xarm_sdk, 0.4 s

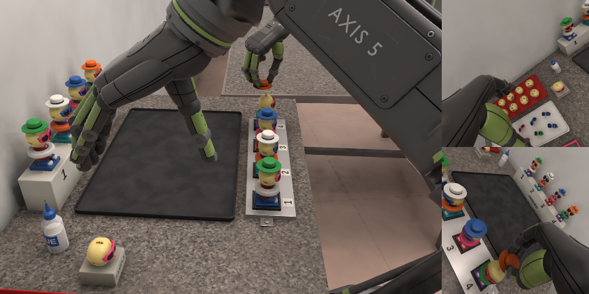R 366 -265 141, 0 -1 -100, 87 48 0, 18, tips 15 31 124, 23 63 125, 6 64 125, -10 43 56, -22 42 51. L 497 307 303, 0 0 -100, -100 0 0, 96, tips 15 12 123, 21 -106 124, 4 -106 125, -13 -107 122, -28 -104 102. Base. Camera 398 653 530, 7 -84 -54, -100 -8 0
right.set_servo_cartesian([366.4, -264.8, 140.9, -179.9, 0.7, 119.0])
right.set_gripper_position(156)
right.move_thumb(15.2, 31.0, 123.9)
right.move_index(23.3, 63.3, 124.9)
right.move_middle(5.8, 64.0, 124.6)
right.move_ring(-9.8, 42.7, 55.9)
right.move_little(-21.6, 41.6, 50.6)
left.set_servo_cartesian([497.4, 307.1, 302.6, 179.9, 0.0, -90.0])
left.set_gripper_position(850)
left.move_thumb(15.0, 12.0, 123.1)
left.move_index(21.1, -105.7, 124.2)
left.move_middle(4.0, -106.2, 125.3)
left.move_ring(-12.6, -106.9, 121.5)
left.move_little(-28.1, -104.4, 102.2)
base.move(0.0, 0.0, 0.0)

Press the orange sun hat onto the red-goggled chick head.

right.set_servo_cartesian([358.1, -269.9, 139.1, -179.6, 0.8, 120.2])
right.set_gripper_position(24)
right.move_thumb(16.1, 43.0, 120.6)
right.move_index(22.4, 57.1, 122.9)
right.move_middle(6.0, 58.6, 122.6)
right.move_ring(-10.1, 42.2, 56.2)
right.move_little(-21.2, 41.6, 50.6)
left.set_servo_cartesian([498.3, 307.4, 302.2, 179.8, 0.0, -90.0])
base.move(0.0, -0.1, 0.0)
